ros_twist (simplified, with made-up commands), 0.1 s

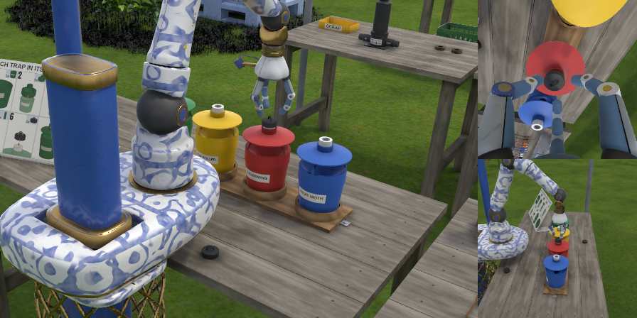R 446 -38 264, 0 -1 -100, 98 -18 0, 51, tips 0 -34 147, 29 17 147, -29 16 147. Base. Camera -883 -861 875, 74 51 -44, 58 -81 4

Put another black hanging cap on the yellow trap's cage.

twist: {linear: {x: 0.121, y: 0.085, z: 0.025}, angular: {x: 0.00, y: -0.01, z: -0.04}}
gripper: {position: 0.055}
thumb: {thumb_x: 0.000, thumb_y: 0.000, thumb_z: 0.000}
index: {index_x: 0.000, index_y: 0.000, index_z: 0.000}
middle: {middle_x: 0.000, middle_y: 0.000, middle_z: 0.000}
cmd_vel: {linear: {x: 0.000, y: 0.000}, angular: {z: 0.00}}
